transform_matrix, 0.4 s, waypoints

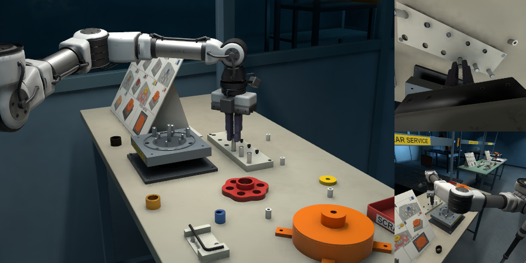R 804 98 59, 0 1 -100, 57 -82 0, 11. Base. Camera 266 -966 490, 36 87 -33, 92 -39 -3
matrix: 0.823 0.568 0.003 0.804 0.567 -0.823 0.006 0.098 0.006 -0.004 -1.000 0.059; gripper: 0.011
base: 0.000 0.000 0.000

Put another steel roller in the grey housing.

matrix: 0.823 0.567 0.004 0.737 0.567 -0.823 0.006 0.094 0.007 -0.003 -1.000 0.115; gripper: 0.007
